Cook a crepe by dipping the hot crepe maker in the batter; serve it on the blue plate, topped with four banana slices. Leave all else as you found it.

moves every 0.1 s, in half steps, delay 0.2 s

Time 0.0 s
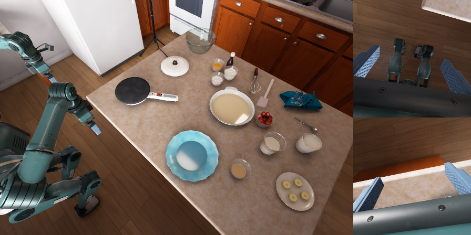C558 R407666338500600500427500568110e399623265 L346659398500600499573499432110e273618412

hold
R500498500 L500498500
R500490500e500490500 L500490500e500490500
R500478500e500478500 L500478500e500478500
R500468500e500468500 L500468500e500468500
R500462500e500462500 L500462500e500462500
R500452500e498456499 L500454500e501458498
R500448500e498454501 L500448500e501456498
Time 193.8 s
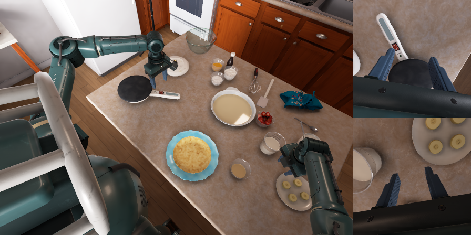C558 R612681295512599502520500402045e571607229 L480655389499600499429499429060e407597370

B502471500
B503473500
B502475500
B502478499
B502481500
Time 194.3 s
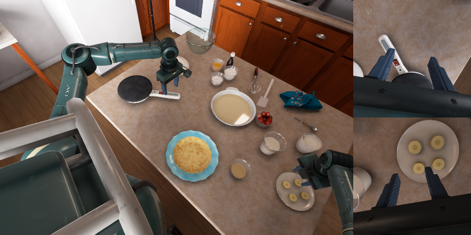C558 R623681286512599502520500402045e584607219 L492655381499600499429499429060e420597361

B502483500
B501486500
B500489499
B500492500
B500495500
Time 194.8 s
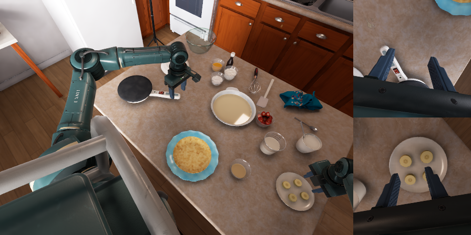C558 R632681279512599502520500402045e592607213 L501655374499600499429499429060e428597355

hold
hold
hold
hold
hold
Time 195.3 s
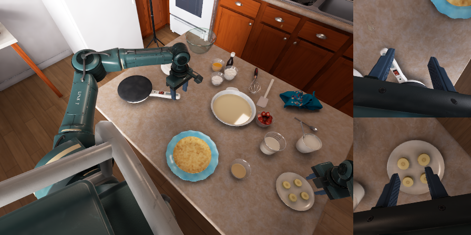C558 R633681278512599502520500402045e594607211 L502655373499600499429499429060e430597353

R501506502500494500500
R500512506500486500500
R501522511500472500500
R502532515500460500500
R502542517500452500500
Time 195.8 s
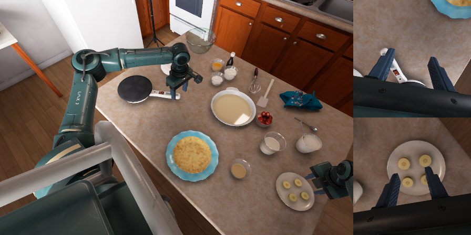C558 R633683279512599503527500404045e594608212 L502655373500600499429499429060e430597353

R502546517502452501500
R500550515502460501500
R501548511502472499500
R500544506501484498500e497518518
R501536502500492500500
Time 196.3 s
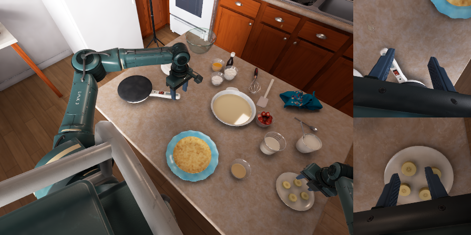C558 R633694283509599508561500421045e594615215 L502655373500600499429499429060e430597353

R499526502
R500516500
hold
R500502500
hold
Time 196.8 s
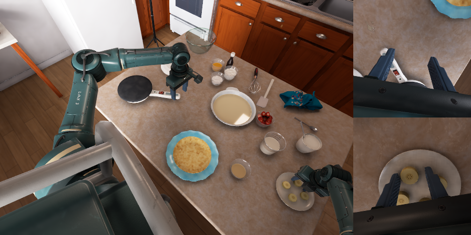C558 R634702283509599508566500425045e593619218 L502655373500600499429499429060e430597353

hold
R500502500
R500504500
R500506500
R500506500
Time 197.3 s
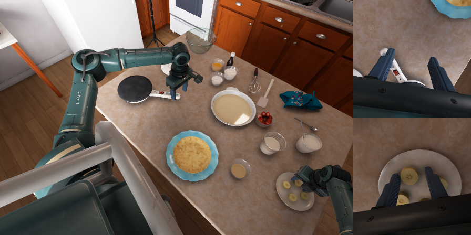C558 R634702283509599508566500425045e593620218 L502655373500600499429499429060e430597353

R500506500
R500504500
R500508500
R500500500
hold
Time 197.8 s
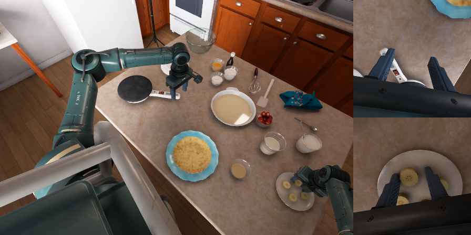C558 R634703283509599508566500425045e593620219 L502655373500600499429499429060e430597353

hold
hold
hold
hold
R500498500
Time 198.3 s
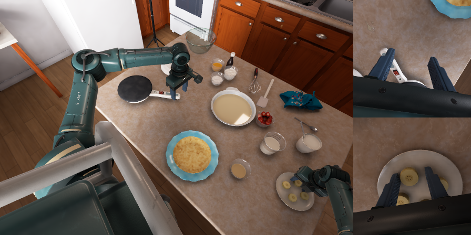C558 R634703283509599508566500425045e593620219 L502655373500600499429499429060e430597353

R500498500500500500497
hold
R500498500
R500498500500500500497
hold
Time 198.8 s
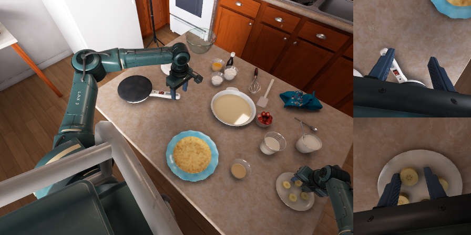C558 R633703283509599508566500425042e593620219 L502655373500600499429499429060e430597353

R500500500500500500497
hold
R500500500500500500497
hold
R500500500500500500497
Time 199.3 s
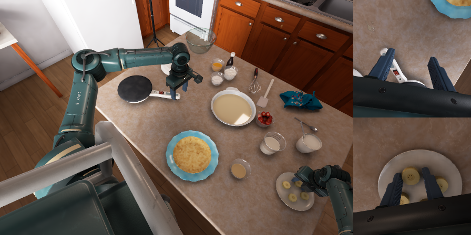C558 R633703283509599508566500425033e593620218 L502655373500600499429499429060e430597353

hold
hold
hold
hold
R500488500
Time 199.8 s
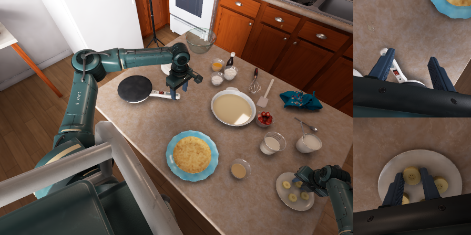C558 R633703283509599508566500425030e593620218 L502655373500600499429499429060e430597353

R500472500
R500446500
R496428501
R480422507500498500500
R459432514500494500500e502458484
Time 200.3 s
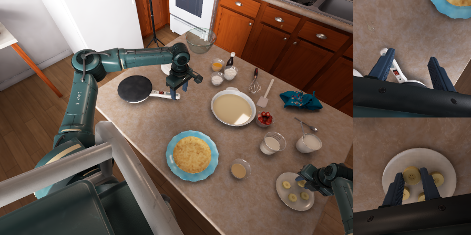C558 R634694283509599508566500425030e593617217 L502655373499600499429499429060e430597353

R427452524500488500500e501462490
R400472534500486500500e499470498
R380488539498482499500e497482512
R370496544500480500500e494484521
R366500545500480500500e491484533
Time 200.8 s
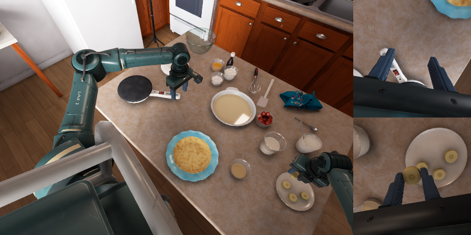C558 R619682288509599509571500429030e594607213 L502655373499600499429499429060e430597353

R364498545499482502500
R366498545499480502500
R366500545500480500500
R366500545500480500500e473492570
R366498545499480502500e465490578
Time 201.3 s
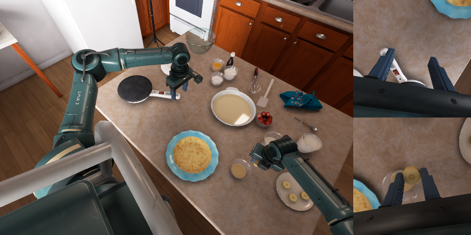C558 R580681301507599511583500445030e591604223 L502655373499600499429499429060e430597353

R366498545499480502500e458492580
R367498543500482500500
R367498543500482500500
R368498546500480500500
R370504544500480500500e427508580
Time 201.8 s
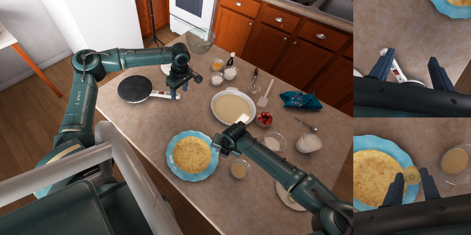C558 R545680313505599511592499460030e581603244 L502655373499600499429499429060e430597353

R380512541500482500500e423506573
R398526533501486502500
R423538525501490502500
R452536516500492500500
R475526510
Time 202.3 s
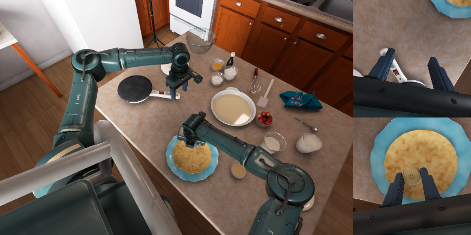C558 R514684324503599512597500475030e563605264 L502655373500600499429499429060e430597353

R488514505
hold
hold
hold
hold
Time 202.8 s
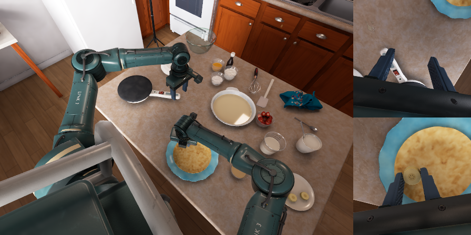C558 R508689326503599512598499478030e556610268 L502655373499600499429499429060e430597353

R499504504
R496512507
R492524514
R491532518
R492536516
